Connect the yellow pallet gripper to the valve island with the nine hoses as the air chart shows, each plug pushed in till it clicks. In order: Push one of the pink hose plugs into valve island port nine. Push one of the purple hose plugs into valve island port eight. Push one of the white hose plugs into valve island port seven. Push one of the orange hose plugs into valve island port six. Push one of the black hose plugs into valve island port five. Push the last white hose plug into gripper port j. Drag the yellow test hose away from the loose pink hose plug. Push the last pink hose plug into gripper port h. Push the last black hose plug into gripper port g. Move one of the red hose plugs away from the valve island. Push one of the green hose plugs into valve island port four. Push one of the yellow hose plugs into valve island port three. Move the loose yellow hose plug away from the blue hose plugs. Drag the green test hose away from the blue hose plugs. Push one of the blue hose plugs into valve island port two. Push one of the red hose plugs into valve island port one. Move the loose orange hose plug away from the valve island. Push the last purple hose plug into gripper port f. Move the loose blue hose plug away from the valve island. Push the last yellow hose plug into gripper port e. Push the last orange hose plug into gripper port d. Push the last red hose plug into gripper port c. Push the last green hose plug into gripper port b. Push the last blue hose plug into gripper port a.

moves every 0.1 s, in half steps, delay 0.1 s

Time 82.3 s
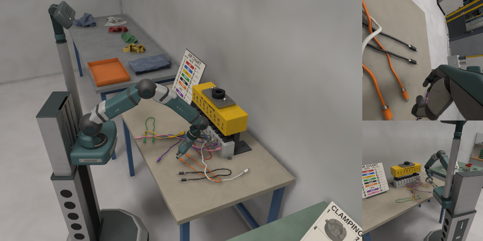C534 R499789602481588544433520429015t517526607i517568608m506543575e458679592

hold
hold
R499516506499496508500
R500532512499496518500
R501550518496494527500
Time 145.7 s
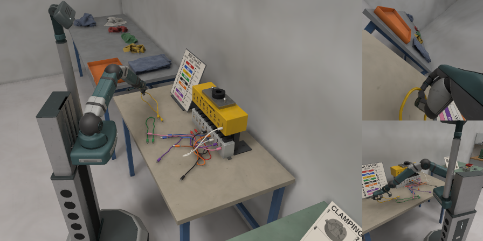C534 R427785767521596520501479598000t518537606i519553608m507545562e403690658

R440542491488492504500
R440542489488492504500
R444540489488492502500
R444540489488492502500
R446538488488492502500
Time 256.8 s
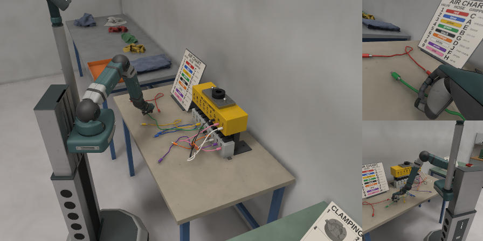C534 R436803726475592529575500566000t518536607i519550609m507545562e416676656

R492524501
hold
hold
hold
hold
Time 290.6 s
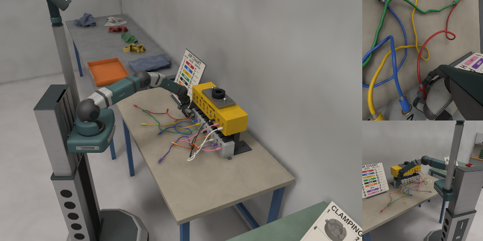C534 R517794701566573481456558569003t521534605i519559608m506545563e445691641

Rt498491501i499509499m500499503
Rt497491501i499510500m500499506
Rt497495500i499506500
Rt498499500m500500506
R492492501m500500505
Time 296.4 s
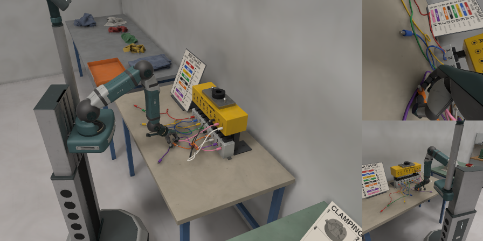C534 R489805643538590480548500588007t517526606i519554608m506543574e452668622

Rt502517493i503486490m500500497
Rt503524489i505481484
R500492500t503522488i504479483m500500497
R500478500t503522487i505477482m500500497
R502468500t502520488i505478483m500500497
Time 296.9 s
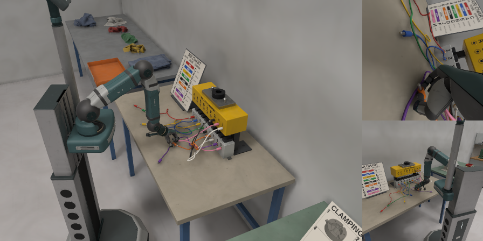C534 R489804643538590480548500588003t518532607i519555610m506543570e451666622

R500466498t501516490i504481486m500500497
R500474498t500512492i503484489m500500497
R502486500m500500497
Rm500500497
hold
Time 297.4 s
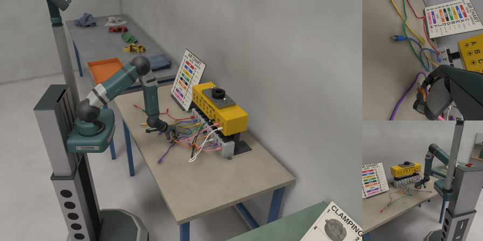C534 R489798643538590480548500588002t519532608i519556610m507543565e449661621

Rt501513492i503483488m500501498
R494488499i503482488
R484466499502498498500t501514491m500501499
R472440500502496498500t501515491i504482487m500501499
R460416500501492496500i504481486
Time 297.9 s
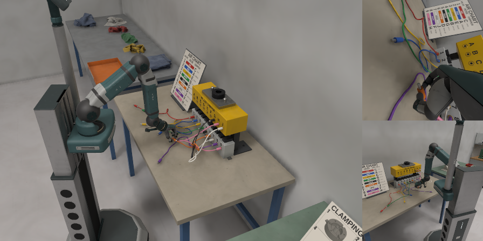C534 R486793643539590481547499588003t519532608i519556610m507544563e445655619

R443428501501490496500t501516490i505480486
R425472500501486494500t501519488i505478484
R423528502501486494500t502521486i506477482
R434574502501486496500i506476481
R440588505500486498500
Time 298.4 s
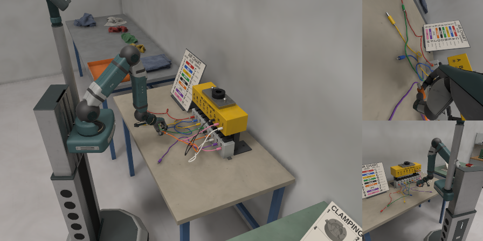C534 R470786643545588486537496593003t519532608i518555610m507545562e440654624

R439576510500486498500
R435554512502486500500
R433538514502484500500
R439528513500484500500
R447524512500486500500
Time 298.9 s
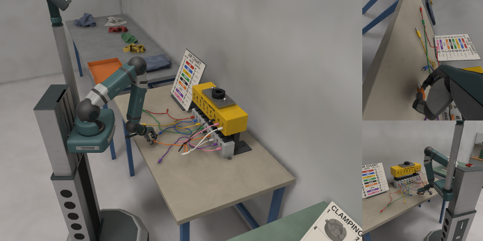C534 R454802646548588493524495597003t520532608i518555610m507545562e441671638

R461516510500490500500
R481508505
hold
R500500500500500500500
hold
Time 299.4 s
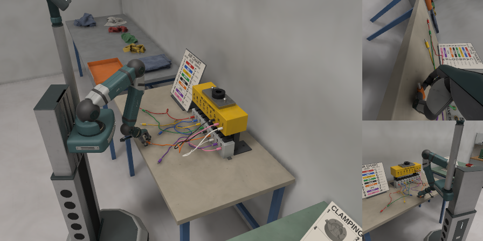C534 R448805648548588495518495598003t520532608i518555610m507545562e439675642

Rt500521485
hold
hold
hold
Rt499514492i503484490
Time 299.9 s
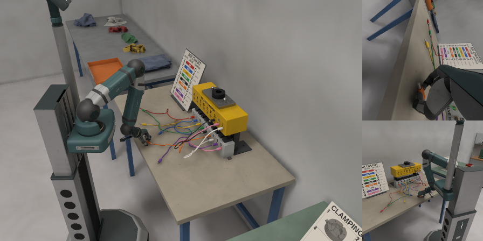C534 R448805648548588495518495598003t520532608i518555610m507545562e439675642

Rt500502499i501497499
Rt500498500i500501500
Rt500496500i499503499
Rt499492499i498510498m500499502
Rt498490499i498515497m500499506
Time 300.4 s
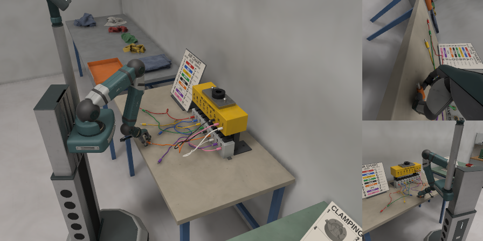C534 R448805648548588495518495598008t520529608i518558610m507545562e439675642

Rt498494499i499510498
Rt499501499i500503499m500500506
R496492501t499504499m500500506
R490476502500498500500
R488468502500496500500i500499500m500500503
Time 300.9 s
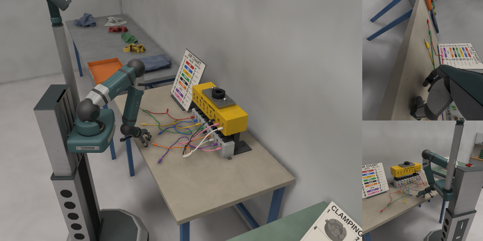C534 R447804648548588496518495598017t518525607i517569608m507544572e438672641

R492478501
Rm500500501
hold
hold
hold
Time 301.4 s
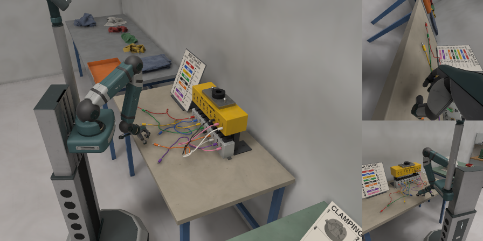C534 R446800648548588496517495599015t517526606i517568608m507544574e437669641

hold
R517500516
R532500534
R537498541
R532498536
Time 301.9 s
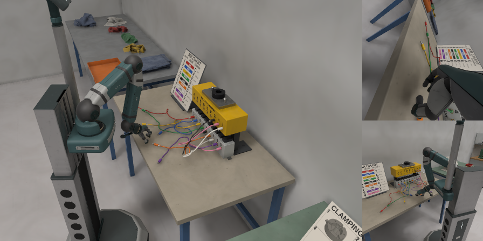C534 R450801653548588496517495598015t517526606i517568608m507544574e436667640

R520500521
hold
hold
R500498500
R502496498500502502500
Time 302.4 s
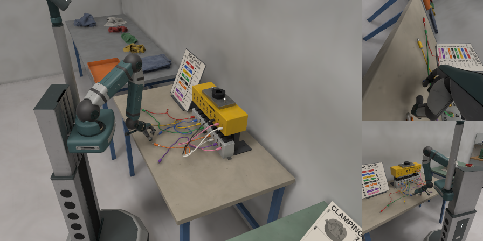C534 R454800656548588496517495598015t517526606i517568608m507544574e436666640

R506488487503510506500
R510478474506520511500
R518464457511532517500
R526452443514544522500
R542444431518558527500
